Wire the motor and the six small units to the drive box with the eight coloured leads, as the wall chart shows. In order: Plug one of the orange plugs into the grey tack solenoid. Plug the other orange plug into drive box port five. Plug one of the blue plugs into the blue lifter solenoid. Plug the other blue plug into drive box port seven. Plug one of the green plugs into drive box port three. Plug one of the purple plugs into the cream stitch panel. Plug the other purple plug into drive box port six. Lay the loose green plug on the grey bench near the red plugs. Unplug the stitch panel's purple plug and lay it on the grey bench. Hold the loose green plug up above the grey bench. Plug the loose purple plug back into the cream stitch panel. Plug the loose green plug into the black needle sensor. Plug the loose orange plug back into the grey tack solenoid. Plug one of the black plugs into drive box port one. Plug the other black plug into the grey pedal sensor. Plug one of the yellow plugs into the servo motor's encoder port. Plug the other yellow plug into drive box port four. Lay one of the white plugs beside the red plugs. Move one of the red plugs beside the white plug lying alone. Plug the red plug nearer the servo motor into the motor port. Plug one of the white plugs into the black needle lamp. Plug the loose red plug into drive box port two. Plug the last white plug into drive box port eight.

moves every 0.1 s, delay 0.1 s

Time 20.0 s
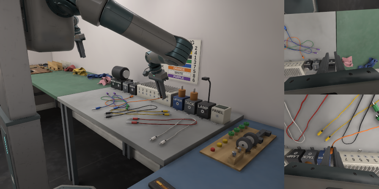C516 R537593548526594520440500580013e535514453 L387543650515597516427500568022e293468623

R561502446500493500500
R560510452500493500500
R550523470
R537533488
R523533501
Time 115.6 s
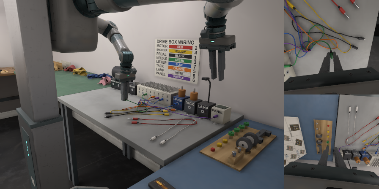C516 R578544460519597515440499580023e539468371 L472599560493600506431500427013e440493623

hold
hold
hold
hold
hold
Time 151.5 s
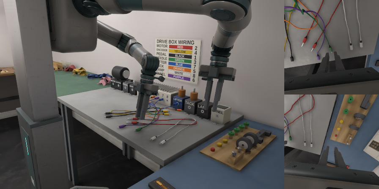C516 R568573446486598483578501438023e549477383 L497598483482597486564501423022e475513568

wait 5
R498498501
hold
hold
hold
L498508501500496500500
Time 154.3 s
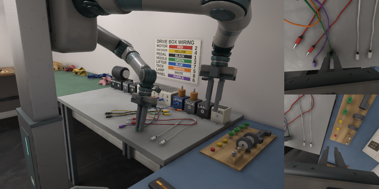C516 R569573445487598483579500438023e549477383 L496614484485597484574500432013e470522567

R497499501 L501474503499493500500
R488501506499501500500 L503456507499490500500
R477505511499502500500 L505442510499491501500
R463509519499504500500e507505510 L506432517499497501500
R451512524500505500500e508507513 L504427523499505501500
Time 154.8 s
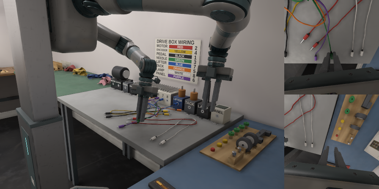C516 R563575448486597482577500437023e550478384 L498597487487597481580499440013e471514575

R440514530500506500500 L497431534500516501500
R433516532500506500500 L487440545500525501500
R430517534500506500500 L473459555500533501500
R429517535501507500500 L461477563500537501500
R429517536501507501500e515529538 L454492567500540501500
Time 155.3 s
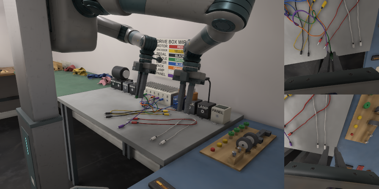C516 R540581460486597483572499431023e554483391 L494576502482597485560499420013e472499587

R429517535501507501500 L451501569500541501500
R429517535500507501500 L452509569501541501500
R429518534500507500500 L453515569501540501500
R429518535500507500500 L455520568501540501500e467491538
R429517535501507500500 L457523567501538501500e466492536
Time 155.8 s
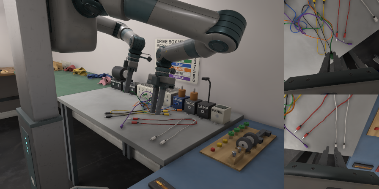C516 R512589474484597485565499424023e559498409 L475578530476597498508499400013e460493606

R429517535501507500500 L461523560500534501500e467493532
R430517534501507501500 L466520551500529501500
R437515531500506501500e484548559 L475514538500521500500
R446513527500505500500e482542551 L482509526501515500500
R459510520500504500500e485530539 L490505515
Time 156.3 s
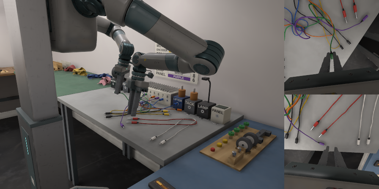C516 R484596488482597487558500418023e556520434 L462586552477597508465499406013e447491619

R471507514
R483503507
hold
hold
hold
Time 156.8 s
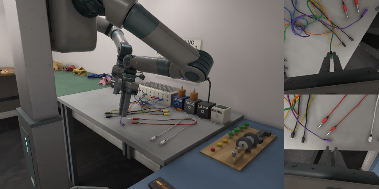C516 R475598492482597487556499417023e551529446 L460587555477597510461500408013e445490620

R499500500
hold
hold
hold
hold
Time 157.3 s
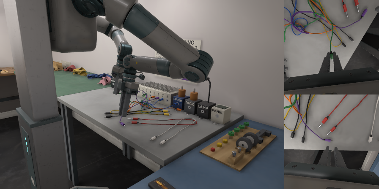C516 R475598492481597487556500417023e551529446 L460587555477597510461500408013e445490620

hold
R499499501500491500500
R498499503500480500500
R498499506500465500500
R498499508500454500500e502491551
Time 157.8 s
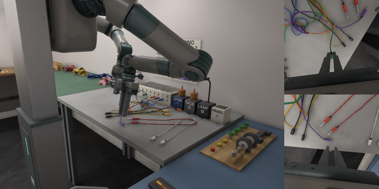C516 R475598493483597485566500425023e551528448 L460587555477597510461500408013e445490620

R498499509500444500500e500487561
R498499510500439500500e497485567
R498499510500436500500e493483568
R498499510500436499500
R498498509500441499500
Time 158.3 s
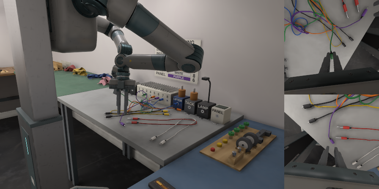C516 R474598497499598478600500496023e550524472 L460587555477597510461500408013e445490620

R498499508500449500500
R499499505499462500500
R499499503499474500500
R499499502500485500500
hold
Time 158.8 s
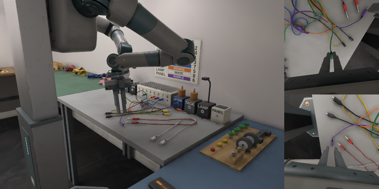C516 R474598500512597481584500554023e546519490 L460587555477597510461500408013e445490620

hold
hold
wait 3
R500500498
hold
hold
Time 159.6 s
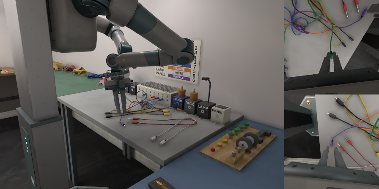C516 R474598500513597482582500557023e545519491 L460587555477597510461500408013e445490620

hold
hold
R499508499
R499517499500499500500e498505498
R499528499e496509496
R500532499
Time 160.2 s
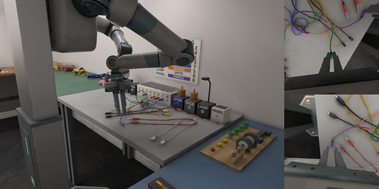C516 R474602500513597482582500558023e545520491 L460587555477597510461500408013e445490620

R500531499500499500500
R500526499
R499518500
R499512500
hold
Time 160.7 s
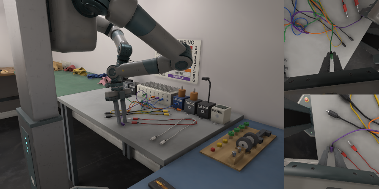C516 R474613500513597482581500559023e543524489 L460587555477597510461500408013e445490620

R499503499
hold
hold
R500500499500500500478
hold
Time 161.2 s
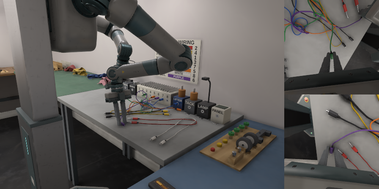C516 R474614500513597482581500559023e542525488 L460587555477597510461500408013e445490620

hold
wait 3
R502489499 L498499502500502500500
R506476499499500499500 L498500504500503500500
R512459499499499499500 L496500508500505500500
R520449497499498499500e523462502 L496500511500506500500
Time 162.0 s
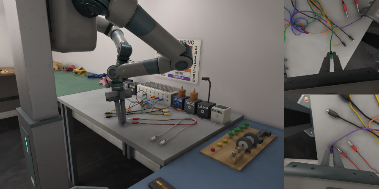C516 R475611499513597482581500559013e544524488 L460587556477597510459500409013e444490621

R531443495499494499500 L495500514500508500500
R543443492499491499500 L495500515500508500500
R553449488499488499500 L494500516500508500500
R561458483499486499500 L494500516500509500500
R566475477499484499500e536442441 L494501516500509500500
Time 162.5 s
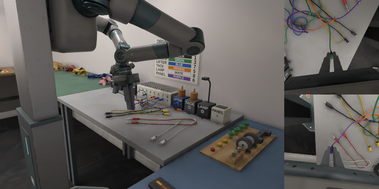C516 R488590498516597482576500566013e556505484 L458588561478597512450500413013e441488623

R569489473499482499500e530452428 L494501515500509500500
R570500470499481499500e522469412 L495501514501508500500
R571505469500481500500e513481397 L495500512501507500500
R571507468500481500500e504488392 L496500509
R570507468500481499500e496489398 L497499506500503500500
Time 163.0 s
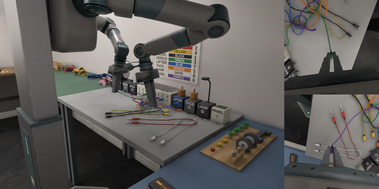C516 R517585488520597486557500582013e568487453 L456588567480597514440500420013e437486626

R564506471500483499500 L498499504
R554505475500485499500e489488434
R541504482500489499500e489495450
R528502488500492499500
R515501494500495499500
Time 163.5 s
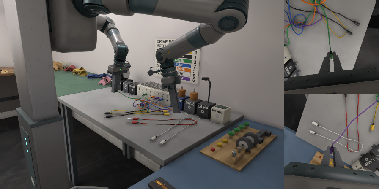C516 R542588477522597491537500593013e565482419 L456588569480597515438500421013e436485627

hold
R501499499
hold
hold
hold
hold
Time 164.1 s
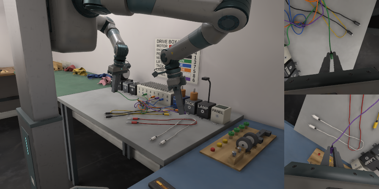C516 R546588475523597492533500594013e564482414 L456588569480597515438500421013e436485627

hold
R498498501
hold
hold
R498499500
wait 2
R508499504500497500500
R518500510500493500500
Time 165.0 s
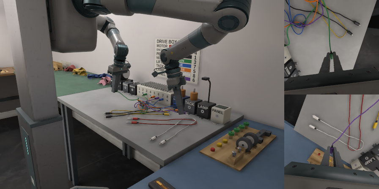C516 R546588475523597492533500595013e564482414 L456588569480597515438500421013e436485627

R533501517500482500500
R544502522500471500500
R553503526500461500500
R558504529500455500500e503483503
R561504531501452499500e504482507
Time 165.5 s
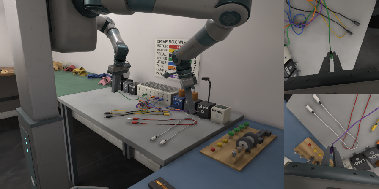C516 R562590483524597500499501600013e565479414 L456588569480597515438500421013e436485627

R561506531501451499500e505486513
R559512531501455499500e504501514
R555520530501461499500e504514519
R542528526501473499500e504523524
R529533520
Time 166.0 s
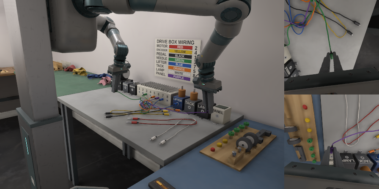C516 R586595496519597514440500580013e566476418 L456588569480597515438500421013e436485627

R516530514
R509522509500498499500
R504512505
hold
hold
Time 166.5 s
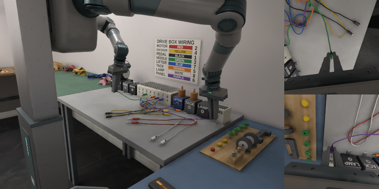C516 R593605501518597517433500575013e567484427 L456588569480597515438500421013e436485627

hold
hold
hold
R499499501
R499499503
R500499506
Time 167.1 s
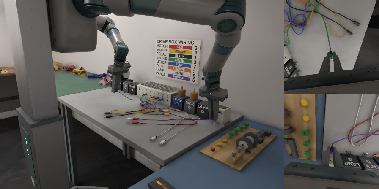C516 R593606501518597517433500575013e567484427 L456588569480597515438500421013e436485627

R501499507
R502499507
R503499506
R503499505
R504499505
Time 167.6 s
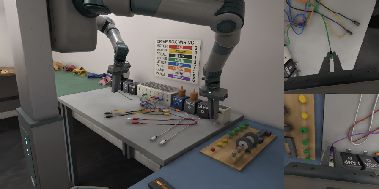C516 R594606503518597516434500575013e567484429 L456588569480597515438500421013e436485627

R504498504
R505498505
R505498506
R506498507 L499500500
R506498506
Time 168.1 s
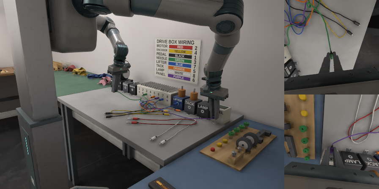C516 R596606505518597516433500575013e568484432 L456588569480597515438500421013e436485627

R507498507
R508498507
hold
hold
hold
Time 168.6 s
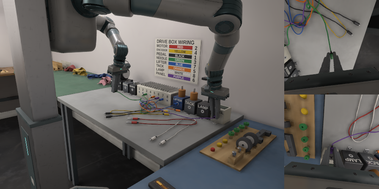C516 R597606506517597516433500575013e568485433 L455588569480597515438500421013e436485627

R499499501501500499500
hold
hold
hold
hold
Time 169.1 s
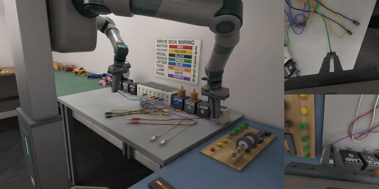C516 R597606506518597516433500575013e568485433 L456588569480597515438500421013e436485627

hold
R500498501501500499500 L495500511500508500500
R499499501501500499510 L490500524500517500500
R499499501501500499509 L484501541500529500500e468488519
R497497500500500499500 L480501553500539500500e445496527
R492490496 L477502563500546499500e429495530
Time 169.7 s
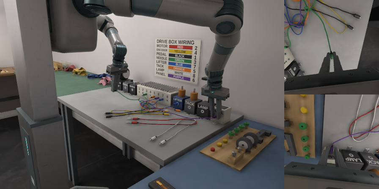C516 R597606506518597517433500575022e568485433 L454589575483597518427499432013e431483630

R487481491 L477503570500551499500
R476472488 L488505573500555499500
R466465490500502500500 L503506574501558500500
R454468504500503500500 L522509570501559500500e470465509
R447474521500505501500 L536511567501558500500e492467503
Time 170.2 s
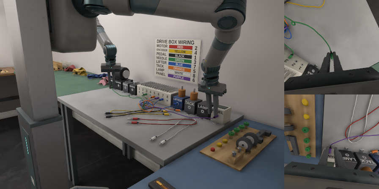C516 R591599503519597516434500575022e567481426 L448591603500597524400500498013e404476640

R442482536500506501500 L545514564501555500500e509471499
R440486544499507501500 L548517562501551499500
R439488547499507501500 L543523552501539499500e519499497
R439489546499507500500 L535527540500526499500e512519497
R444490541500507500500 L523526525e506531498
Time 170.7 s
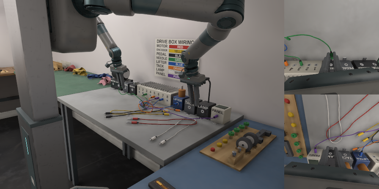C516 R568591516520597514440500580022e569481435 L464598629516597518425500566013e405466641

R452491536500506500500 L515521514e499531499
R464493527500504501500 L507514506501502499500e499524499
R475495519500503501500 Le499515499
R485497510
hold
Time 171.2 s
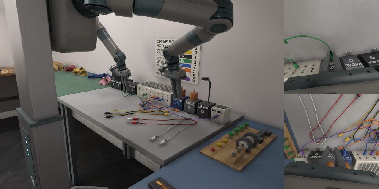C516 R549587531520597512447501585022e568484454 L471606637518597516434500575013e405476640

hold
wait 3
L500499499
R500499498
L500499498
hold
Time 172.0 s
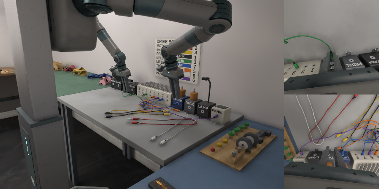C516 R548587531520597512447500585022e568484455 L471606637518597516434500575013e405476640

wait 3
L500498499
L502498500e501502500
L505498500e500504500
L506498501e499506500
L507497501e501508499
